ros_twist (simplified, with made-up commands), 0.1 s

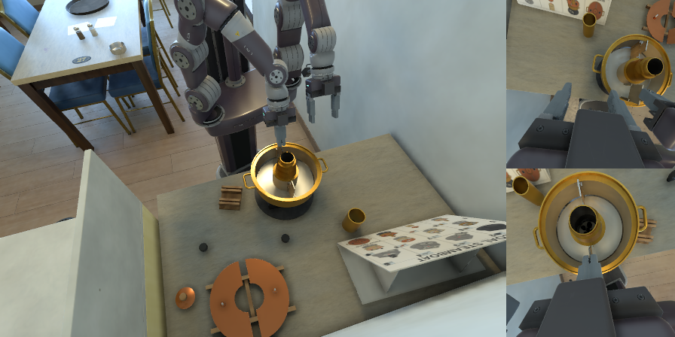R 361 -54 229, 33 -11 -94, -32 -95 0, 3. L 388 93 286, 44 -14 -89, -29 -96 1, 70. Base. Camera 795 -389 877, -50 26 -83, 52 85 -5

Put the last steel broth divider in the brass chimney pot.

right_twist: {linear: {x: 0.002, y: 0.001, z: -0.030}, angular: {x: 0.00, y: 0.00, z: 0.00}}
right_gripper: {position: 0.000}
left_twist: {linear: {x: 0.000, y: 0.000, z: 0.000}, angular: {x: 0.00, y: 0.00, z: 0.00}}
left_gripper: {position: 0.070}
cmd_vel: {linear: {x: 0.000, y: 0.000}, angular: {z: 0.00}}
